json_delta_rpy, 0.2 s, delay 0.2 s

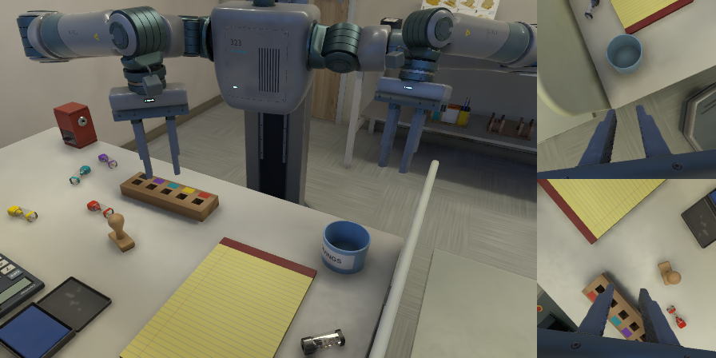R 600 -31 155, 1 1 -100, 55 -84 0, 42. L 439 410 157, 31 -5 -95, -44 -89 -10, 34. Base. Camera 1122 355 531, -80 -25 -54, -30 95 1

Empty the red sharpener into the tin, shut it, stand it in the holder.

{"right": {"position": {"x": 0.8, "y": -33.2, "z": -12.9}, "rotation": {"roll": -0.4, "pitch": -0.2, "yaw": 8.2}}, "left": {"position": {"x": 20.8, "y": -6.1, "z": -2.2}, "rotation": {"roll": 2.6, "pitch": -4.9, "yaw": -5.7}}}
